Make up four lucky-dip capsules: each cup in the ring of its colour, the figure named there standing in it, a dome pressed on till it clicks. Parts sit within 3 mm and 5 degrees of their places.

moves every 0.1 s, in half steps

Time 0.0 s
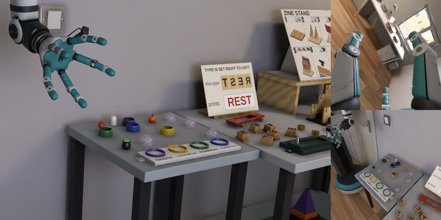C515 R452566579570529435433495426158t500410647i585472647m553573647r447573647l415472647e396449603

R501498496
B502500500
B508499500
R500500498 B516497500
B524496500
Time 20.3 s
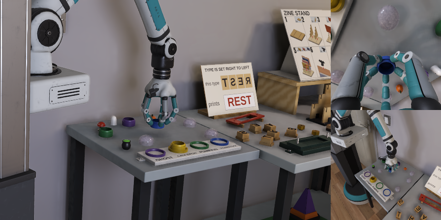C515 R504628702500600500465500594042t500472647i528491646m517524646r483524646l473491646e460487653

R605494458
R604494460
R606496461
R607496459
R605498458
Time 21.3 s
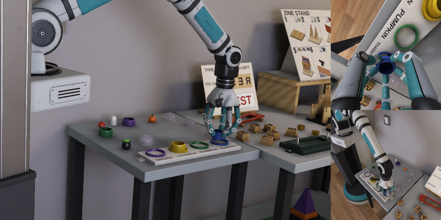C515 R552628684499600500465500594042t500472647i528491646m517524646r483524646l473491646e483503642

hold
hold
hold
Ri485504493m492486493r511488493
hold
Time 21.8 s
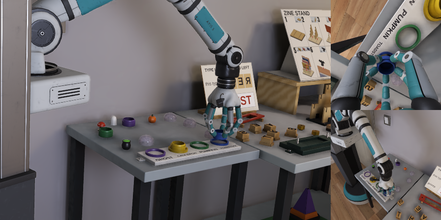C515 R553628684500600500465500594042t500472647i528491646m518524646r483524646l473492646e484503642

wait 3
R498498500
hold
R498498500
hold
Ri486505494r509487494
R498500500
R498506500
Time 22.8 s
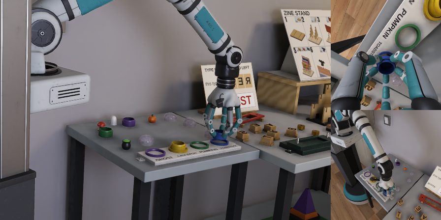C515 R553629684500600500465500594042t500472647i528491646m518524646r483524646l473492646e483503642

R500512502
R500512500
R500512500
R500510498m491487493
R498508498
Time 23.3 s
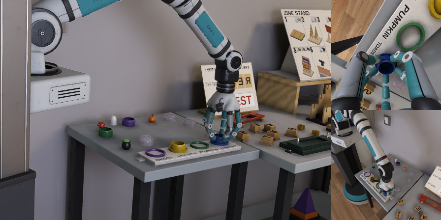C515 R553632684500600500465500594042t500472647i528491646m518524646r483524647l473492646e485506643

R498504498
hold
hold
Rt500509496i489504495m493490495r508490495l509503496
R500496500t500503499i496501499m498497499r503497499l503501499
Rt500499500i501500500m500501500r500501500l499500500
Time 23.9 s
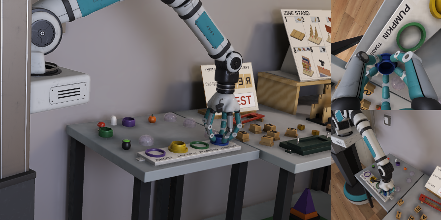C515 R554633684500600500465500594044t500471647i529491646m518525646r483524647l472491646e485506643

hold
Rt500499500m500500499r499500500l499500500
Ri501500500m501500500r499500500
Rt500497500i503499500m502502500r498502500l497499500
R498498498t500494499i505498500m503504500r497505499l495498500
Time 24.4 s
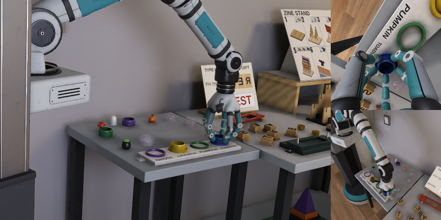C515 R553633684500600500465500594049t500468647i531490646m520527646r481526647l470491646e485506643

Rr498504499
Rt500497500i502499500m501502500r499502500
R498494500
R496482499
R489466504
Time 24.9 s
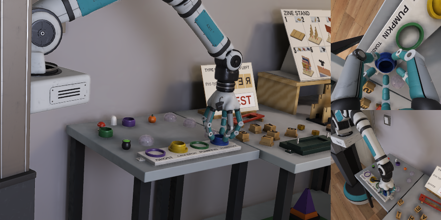C515 R553631684500600500465500594056t500464647i534489646m521529646r479529647l466489646e484505643

R461456519
R431456535
R411466547
R402478551
R400488551
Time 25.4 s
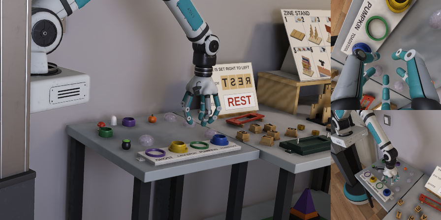C515 R533622695500600500465500594056t500464647i534489646m521529646r479529647l466489646e473494646

R402492551
R401492553
R399494553
R400496551
R400496551
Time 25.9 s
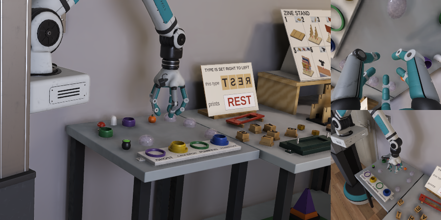C515 R506621710501600500465500594056t500464647i534489646m521529646r479529647l466489646e460487653

R402496551
R400498551
R402500549
R409500546
R429500536
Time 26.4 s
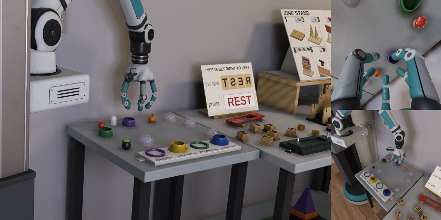C515 R481621723501600500465501594056t500464647i534489646m521529646r479529647l466489646e448485660

R452502525
R478502510
hold
R500498498
hold
